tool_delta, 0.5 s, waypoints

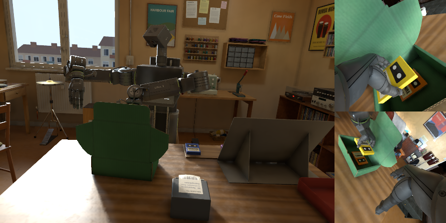R -384 249 1018, 0 100 0, 30 0 -95, 81, tips 13 -11 103, 17 88 105, 3 90 105, -11 91 102, -23 88 86. L -153 361 893, 0 100 0, 13 0 99, 65, tips 13 -2 105, 17 -79 106, 3 -80 106, -10 -80 102, -23 -77 91. Base. Camera 494, 1 25 97, 100 -6 0

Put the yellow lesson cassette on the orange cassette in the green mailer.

Rt500500500i500502500m500500500r500500500l500500500 L500500569500500500485t500481500i500510501m501506500r500503500l500500500 B500500500
